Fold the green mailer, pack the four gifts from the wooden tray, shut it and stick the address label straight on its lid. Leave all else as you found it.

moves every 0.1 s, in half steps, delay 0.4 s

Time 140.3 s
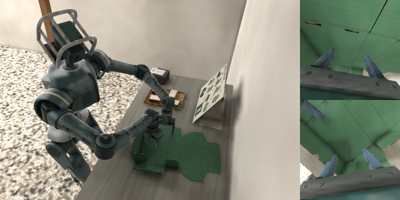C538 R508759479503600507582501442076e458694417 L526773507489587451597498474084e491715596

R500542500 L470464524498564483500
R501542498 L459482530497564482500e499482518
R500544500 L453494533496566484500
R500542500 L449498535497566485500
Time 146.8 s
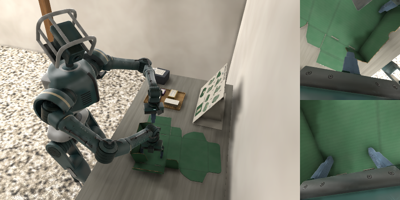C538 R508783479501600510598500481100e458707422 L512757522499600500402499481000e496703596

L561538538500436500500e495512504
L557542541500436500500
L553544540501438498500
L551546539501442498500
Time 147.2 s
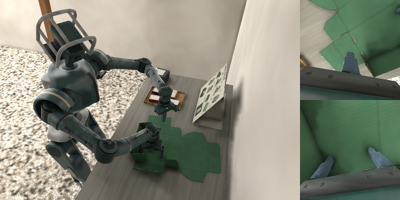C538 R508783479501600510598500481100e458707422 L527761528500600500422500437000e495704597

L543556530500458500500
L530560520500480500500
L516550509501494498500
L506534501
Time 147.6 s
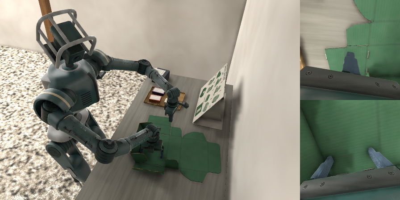C538 R508783479501600509598500481100e458707422 L540770537500600500461500408000e494707597

L501516498
hold
hold
L503502499
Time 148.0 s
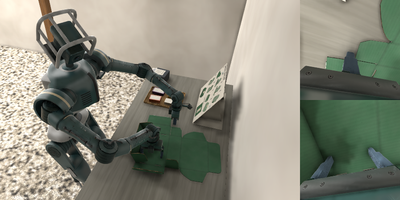C538 R508783479501600509598500481100e458707422 L546781542500600500481500402000e494712594

hold
L501500494
L497498489
L497500485
L498502483
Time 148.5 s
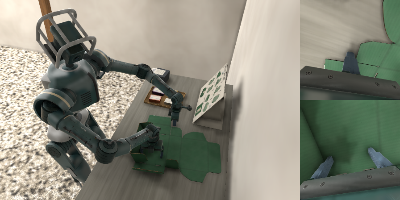C538 R508783479501600510598500481100e458707422 L546783542500600500481500402000e493713593

L500502488
L501502491497500501500
L500502493497500501500
hold
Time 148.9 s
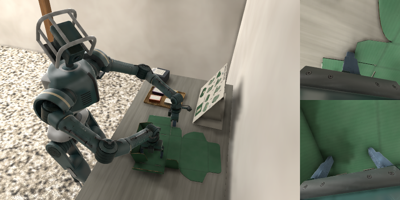C538 R508783479501600510598500481100e458707422 L545783539501600500481500402000e494713593

hold
L500496493
L499490490
L497482489
L498474487
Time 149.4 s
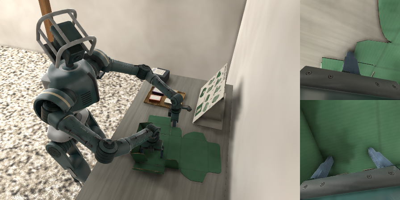C538 R508783479501600509598500481100e458707422 L545783539501600501482501402000e494713592

L497468482e506482501
L496466479e508480498
L496464472
L494464464
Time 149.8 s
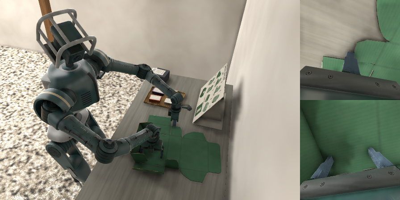C538 R508783479501600509598501481100e458707422 L545780539501600501482501402000e494712593

L492466454
L491472448
L489480440
L489490436
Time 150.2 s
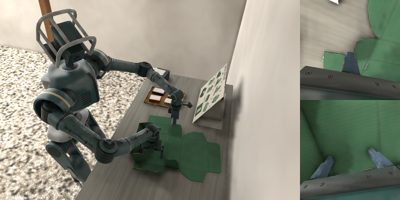C538 R508783479501600509598500481100e458707422 L545772536501600501482501402000e495708592

L488504433
L488518433
L489536440
L492548451
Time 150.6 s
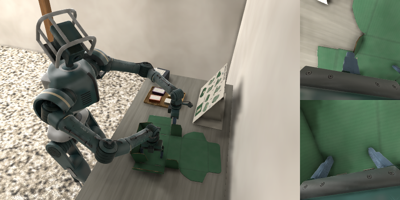C538 R508783479501600510598500481100e458707422 L543764526501600500482500402000e498706586

L494556464
L496562475e494518464
L498564487
L499552486
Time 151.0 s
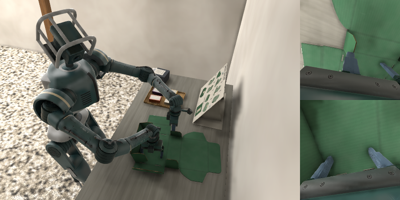C538 R508783479501600510598500481100e458707422 L540766511501600499481500402000e499708575

L501532491
L497510498
L472496504
L442480512
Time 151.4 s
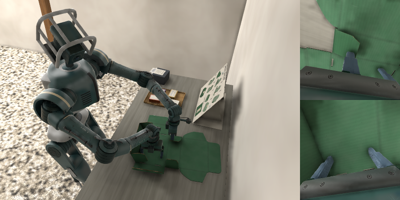C538 R508783479501600509598500481100e458707422 L539777504500600500481500402000e497712567

L440470532
L452470546
L476482532
hold
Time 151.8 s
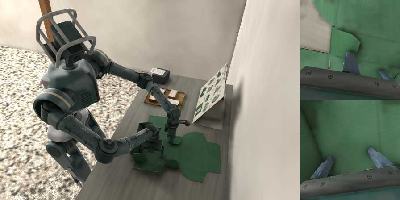C538 R508783479501600510598501481100e458706422 L536780504501600500481500402000e497713568

L502500501
hold
hold
hold
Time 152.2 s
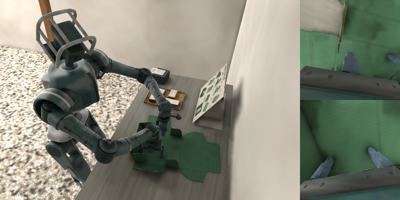C538 R508783479501600509598500481100e458707422 L526774511501600500481500402000e496713581

L503504499
L505504499
hold
hold
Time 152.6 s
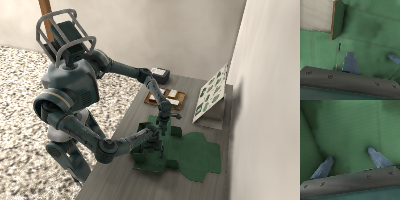C538 R508783479501600510598500481100e458707422 L526774511501600500481500402000e496713581

hold
L504502540e497494537
L507504578e491488571
L507504595
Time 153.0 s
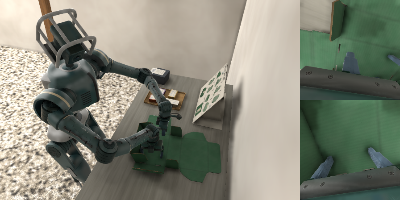C538 R508783479501600510598500481100e458707422 L526774511501600500481500402000e496713581

L504504593
L505504591
L502506592
L502506592
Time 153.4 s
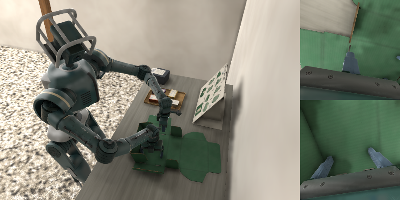C538 R508783479501600509598500481100e458707422 L527774522501600500481500402000e495712588

L500506591
L501504589
L501508589
L502526575e470486543
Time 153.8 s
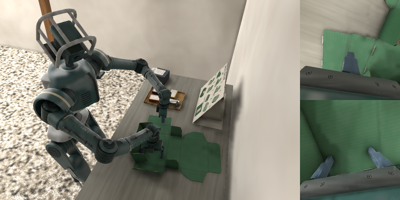C538 R508783479501600510598500481100e458706422 L527775543501600500481500402000e489710605

L502542557
L501542531502498501500
L500530507
L501516498
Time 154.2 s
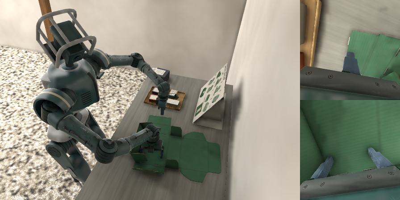C538 R508783479501600509598500481100e458706422 L527776562501600500481500402000e481707619

hold
hold
L501502491
L500502484
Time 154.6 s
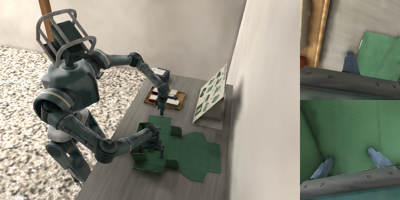C538 R508783479501600510598500481100e458707422 L527783568500600500482500402000e478707622

L498500480
L499500481
L500502488
hold
hold
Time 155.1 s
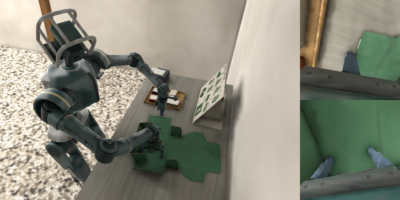C538 R508783479501600510598500481100e458707422 L526783566500600500482500402000e479708621

L501496491
L501488491
L502478489
L501470487
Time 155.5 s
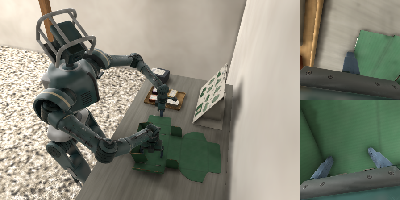C538 R508783479501600509598500481100e458706422 L526783565501600501482501402000e480708620

L499462481
L497456473
L495452458
L493454445
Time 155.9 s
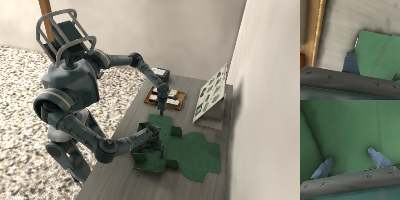C538 R508783479501600509598500481100e458706422 L526780564501600501482502402000e480707621

L491462432
L490476434e525498469
L502496489
L514516555
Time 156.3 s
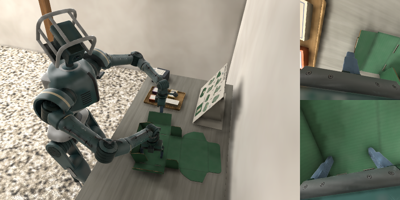C538 R508783479501600509598500481100e458707422 L525769559501600502483502402000e481705620

L517544577497500501500
L514566566
L510572538
L505566512
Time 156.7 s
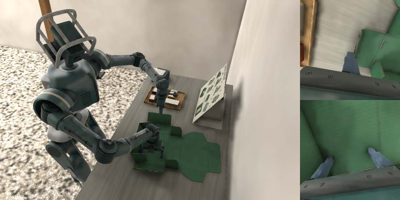C538 R508783479501600510598500481100e458707422 L524765554501600501482501402000e485704616

L501542491
L499510481
L498478480
L498454480
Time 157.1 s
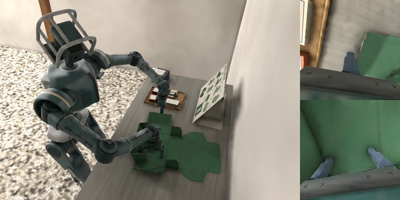C538 R508783479501600510598500481100e458707422 L526779566500600500482500402000e479706622

L498446476
L497444470e514480492
L496444460e521478484
L494444450e522486478
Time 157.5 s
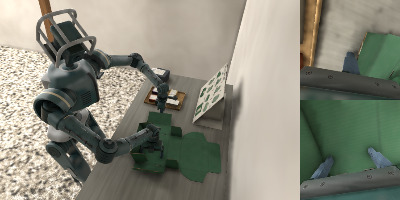C538 R508783479501600509598500481100e458707422 L525778562500600500482500402000e480708620

L491446437
L490450427
L489464419
L489480419
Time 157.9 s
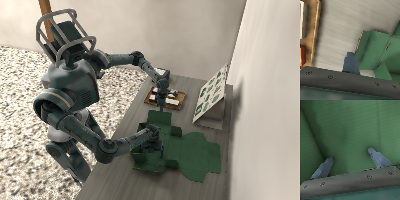C538 R508783479501600510598500481100e458707422 L524765555500600500482500402000e483703619

L489486419
L490486418
L490486418e527496435
L491482425
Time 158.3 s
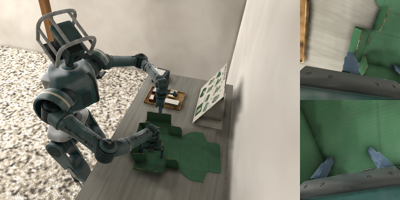C538 R508783479501600510598500481100e458707422 L521755539500600500482500402000e490703609

L497448459
L502418492
L503442506
L502482504
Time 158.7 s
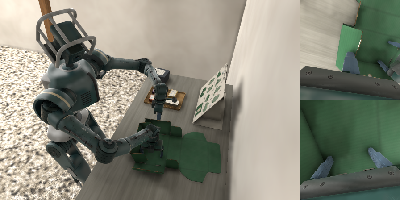C538 R508783479501600510598500481100e458707422 L518752521500600501482501402000e496703595

hold
hold
hold
hold
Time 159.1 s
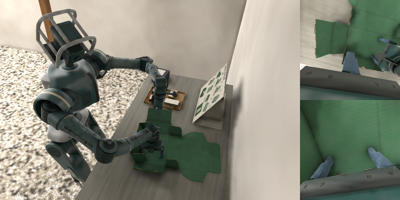C538 R508783479501600510598500481100e458707422 L518739519501600500482500402000e499698590

L524512498498526503540
L545522499497554505540
L549526499497564505540
L549526499496564502540
L549524499496564502540
L549524499498564503540
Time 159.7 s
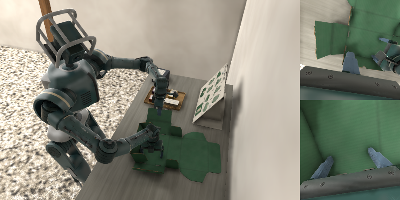C538 R508783479501600510598500481100e458707422 L520740519500600500474499403000e499698590

L549524499498564503540e507496469
L549526499498564503540e505496468
L545532499496564502540e506498466
L540538498495564504540
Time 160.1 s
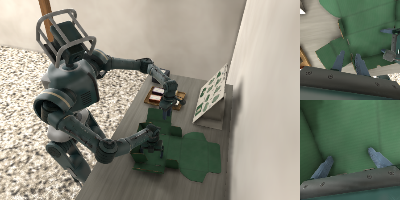C538 R508783479501600510598500481100e458707422 L530745519495600498432495427035e499699587

L531544499498564503539
L519550499498562503500
L509554501498548503500
L504554500499532502500
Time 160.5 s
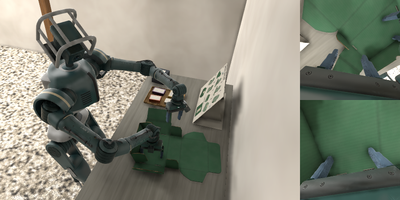C538 R508783479501600510598500481100e458707422 L540751518491600499406491468071e500699579

L503554499
L500550500500504500500
L485532503
L472508504
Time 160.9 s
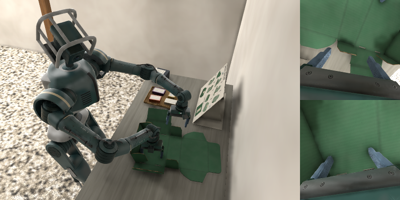C538 R508783479501600510598500481100e458707422 L544761518488599501401487511107e500702573

L474492505
L479484504
L472478504e501488531
L462474505e500486535
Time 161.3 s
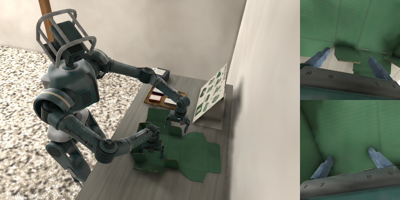C538 R508783479501600510598500481100e458707422 L543771518487599502402487518110e499706572

L451480508
L447486508
L444494509
L443500510
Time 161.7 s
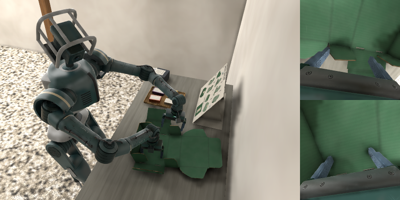C538 R508783479501600510598501481100e458707422 L538767519489599502402489517110e499705579

L445510511
L447518511
L450526510
L457532510
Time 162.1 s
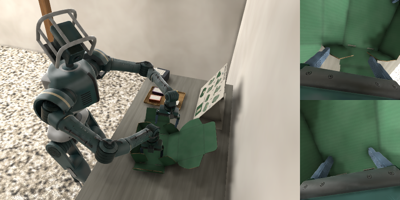C538 R508783480501600510598501482100e458707422 L528761521491600501402491517110e498704587

L468530507501500510500
L481528505502500508500
L496526502
L509524501501500505487
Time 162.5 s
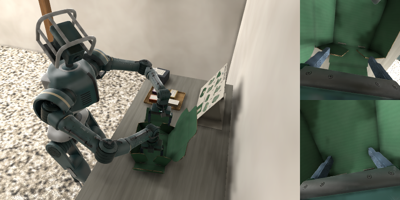C538 R508783480501599510598500482100e458707422 L518761523492600501402492518110e496705593

L513526498501500503500
L512528495500500500480
L511528493499500495500
L511526493498500492480
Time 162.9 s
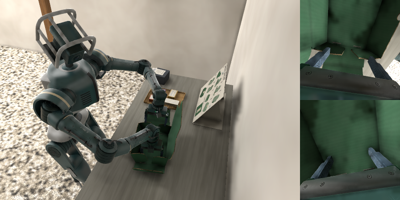C538 R508783480501599510598500482100e458707422 L514762523493600501402493517108e495706595

L505528499
L503524502
L503520502
L503520502
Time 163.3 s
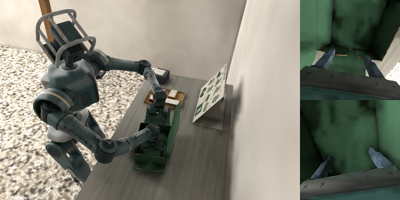C538 R508783480501599510598500482100e458707422 L516763522499600500401499517083e495706594

hold
hold
R499478497501502498466
R496434500500508500500
R496400502500528500500
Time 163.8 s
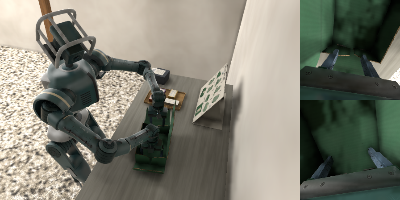C538 R508783480501599510598500482100e458707422 L517764522502600499402502517063e495707595

R494400499498550503500
R488416472498562503500e488456470
R481436442497564505500e472460453
R476454419497564505500e457468442
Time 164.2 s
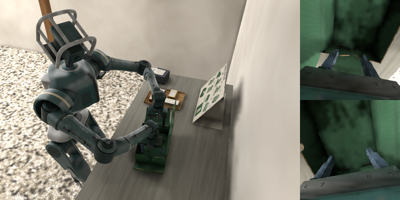C538 R507774480502599510597500477085e457704420 L517764522502600500401502517063e495707595

R477468410497564505500
R487482404499566506500
R499492400499566506500
R504498395497566505500
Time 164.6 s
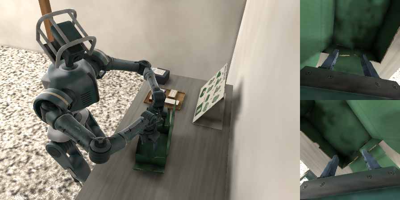C538 R503756471504600506577501436066e454694412 L517764522502600500401502517063e495707595

R504500398497564505500
R507500397497564505500e464488474
R507502397498562503500
R505520412498542503500
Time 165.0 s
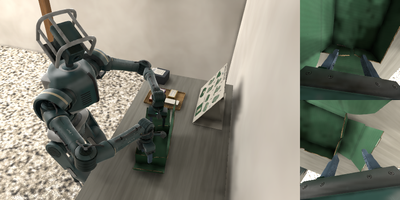C538 R501752449503600503536502407066e443691401 L517764522502600500401502517063e495707595

R504544430499520502500
R504574458
R504588489500502500500
R507558516507500500500
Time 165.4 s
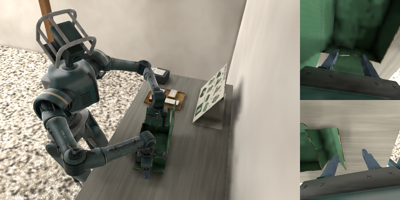C538 R501752427501600501490501401066e434690394 L517764522502600500401502517063e495707595

R510512531515500497500
R508492537519500495500
R507490539521500496500
R508492537520500498500
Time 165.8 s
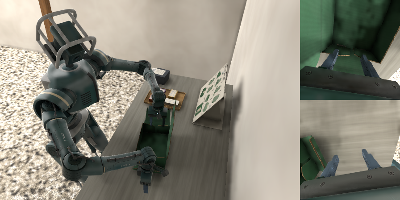C538 R501767420500600502484502401066e432695394 L517764522502600500401502517063e495707595

R510492538520500498500
R509492540521498496500e500502500
R509492540521500496500
R509492540520500498500
